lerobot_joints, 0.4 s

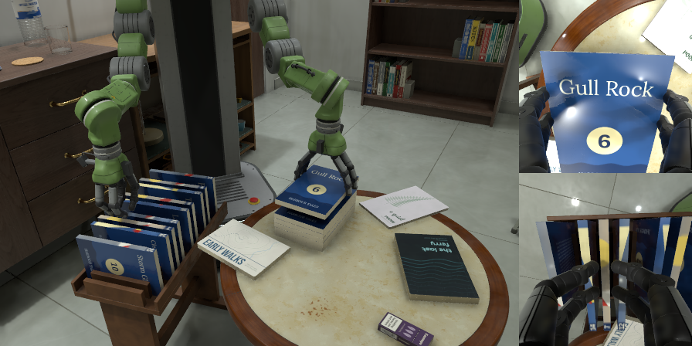R joints 16 8 34 55 139 121 -21, 535 -326 575, -1 0 -100, -81 59 1, 14, tips 18 -15 146, 18 15 146, -18 15 146, -18 -15 147. L joints 0 23 20 52 39 -117 -102, 595 198 572, 0 -1 -100, 78 63 -1, 126, tips 19 75 145, 18 -74 146, -18 -74 146, -18 75 146. Torso joints 503. Base. Camera 1478 -254 1150, -83 26 -49, 31 95 -4
{"right_j1.pos": 15.8, "right_j2.pos": 8.3, "right_j3.pos": 34.4, "right_j4.pos": 54.9, "right_j5.pos": 138.6, "right_j6.pos": 121.0, "right_j7.pos": -21.1, "right_grip.pos": 11, "right_thumb_x.pos": 18.4, "right_thumb_y.pos": -15.3, "right_thumb_z.pos": 146.3, "right_index_x.pos": 18.4, "right_index_y.pos": 14.9, "right_index_z.pos": 146.3, "right_middle_x.pos": -18.4, "right_middle_y.pos": 15.3, "right_middle_z.pos": 146.2, "right_ring_x.pos": -18.4, "right_ring_y.pos": -15.5, "right_ring_z.pos": 146.5, "left_j1.pos": 0.2, "left_j2.pos": 22.7, "left_j3.pos": 20.4, "left_j4.pos": 51.7, "left_j5.pos": 39.3, "left_j6.pos": -116.5, "left_j7.pos": -102.3, "left_grip.pos": 100, "left_thumb_x.pos": 18.7, "left_thumb_y.pos": 75.1, "left_thumb_z.pos": 145.4, "left_index_x.pos": 18.4, "left_index_y.pos": -73.7, "left_index_z.pos": 145.9, "left_middle_x.pos": -18.4, "left_middle_y.pos": -74.0, "left_middle_z.pos": 145.8, "left_ring_x.pos": -18.4, "left_ring_y.pos": 74.8, "left_ring_z.pos": 145.5, "t1.pos": 503.1, "forward.pos": 0.0, "left.pos": 0.0, "turn_left.pos": 0.0}

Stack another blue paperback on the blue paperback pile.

{"right_j1.pos": 15.6, "right_j2.pos": 8.4, "right_j3.pos": 33.5, "right_j4.pos": 55.1, "right_j5.pos": 139.5, "right_j6.pos": 119.3, "right_j7.pos": -20.3, "right_grip.pos": 11, "right_thumb_x.pos": 18.4, "right_thumb_y.pos": -14.9, "right_thumb_z.pos": 146.3, "right_index_x.pos": 18.4, "right_index_y.pos": 15.2, "right_index_z.pos": 146.4, "right_middle_x.pos": -18.4, "right_middle_y.pos": 15.0, "right_middle_z.pos": 146.1, "right_ring_x.pos": -18.4, "right_ring_y.pos": -15.0, "right_ring_z.pos": 146.0, "left_j1.pos": 0.0, "left_j2.pos": 22.4, "left_j3.pos": 20.0, "left_j4.pos": 52.0, "left_j5.pos": 38.4, "left_j6.pos": -115.2, "left_j7.pos": -102.8, "left_grip.pos": 94, "left_thumb_x.pos": 18.7, "left_thumb_y.pos": 48.2, "left_thumb_z.pos": 151.3, "left_index_x.pos": 18.4, "left_index_y.pos": -32.7, "left_index_z.pos": 151.9, "left_middle_x.pos": -18.4, "left_middle_y.pos": -35.0, "left_middle_z.pos": 151.8, "left_ring_x.pos": -18.4, "left_ring_y.pos": 32.9, "left_ring_z.pos": 152.1, "t1.pos": 503.0, "forward.pos": 0.1, "left.pos": -0.1, "turn_left.pos": 0.0}
